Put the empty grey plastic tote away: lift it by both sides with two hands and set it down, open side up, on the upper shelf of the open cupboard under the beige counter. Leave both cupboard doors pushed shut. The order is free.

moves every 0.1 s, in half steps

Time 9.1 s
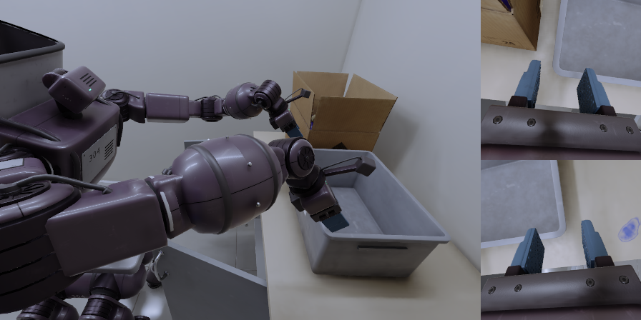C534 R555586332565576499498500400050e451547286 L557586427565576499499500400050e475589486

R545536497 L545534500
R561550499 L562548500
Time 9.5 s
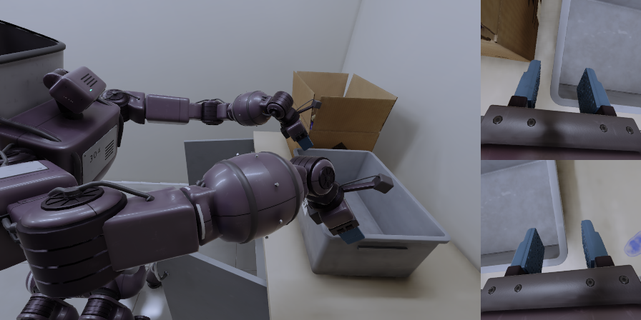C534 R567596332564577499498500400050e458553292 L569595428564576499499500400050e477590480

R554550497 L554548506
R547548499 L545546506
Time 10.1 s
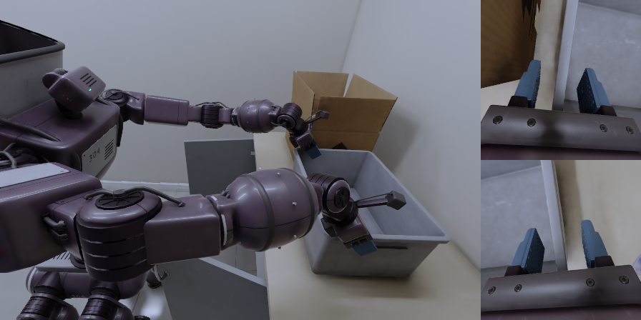C534 R575605332565576499498500400050e465561300 L578604428565576499499500400050e478591474

R500504500500500500460 L501502501500500500460
R501504499500500500460 L501502501500500500460
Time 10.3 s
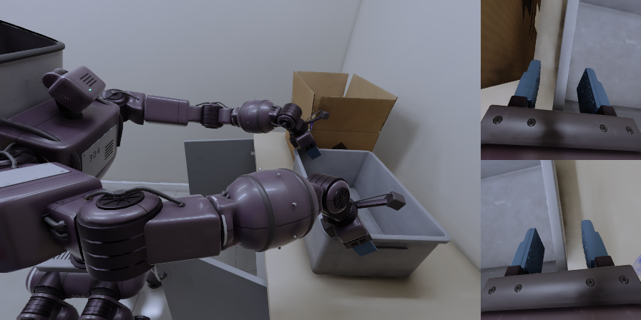C534 R576605332565576499498500400050e465561300 L578605429565576499499500400050e477592474

R500500500500500500460 L500500500500500500460
hold
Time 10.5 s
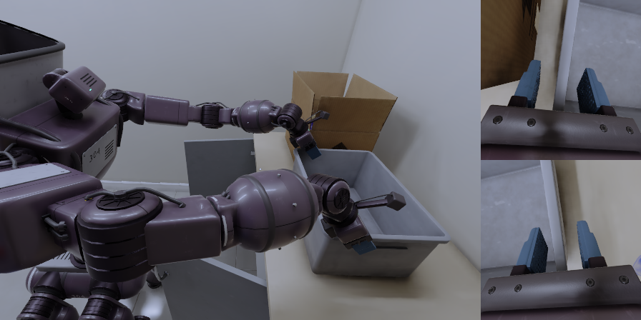C534 R576605332565576499498500400034e465561300 L578604429565576499499500400048e478592474

R500500500500500500460
R500502500 L500500500500500500460
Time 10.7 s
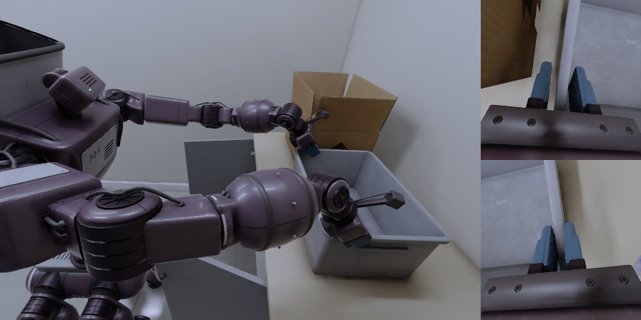C534 R575605332565576500499501400013e465561300 L578604429565576499499500400026e477591474

hold
L501500504
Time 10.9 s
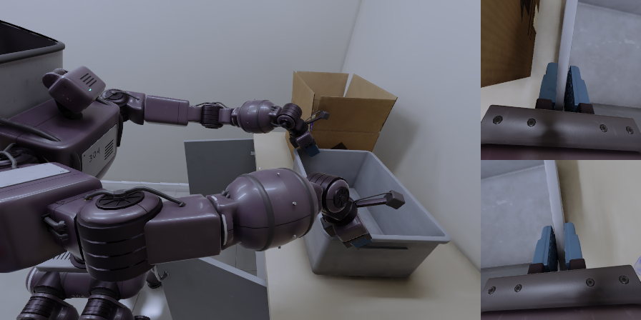C534 R575605332565576500499501400013e465561300 L578604428565576499499499400014e477592474

hold
hold
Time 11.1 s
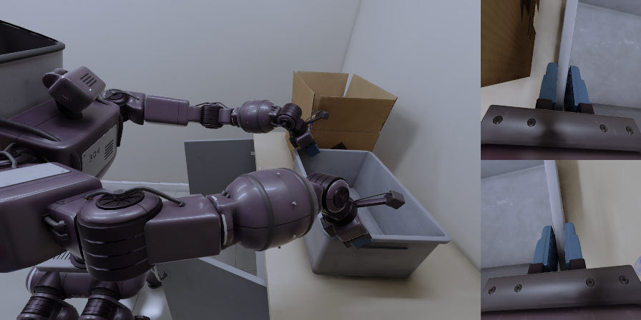C534 R575605332565576500499501400013e465561300 L578604428565576498499499400013e478592474

R500500494 L501496504
R500484494 L501482504
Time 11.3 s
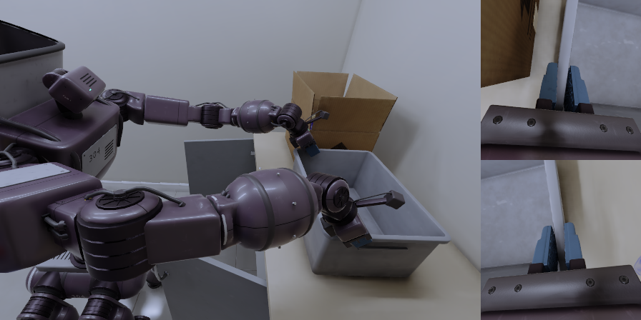C534 R575605332565576500499501400013e465561300 L578604428565576498499498400013e477592474

R500464494 L501462504
R499446493e494470506 L500444503
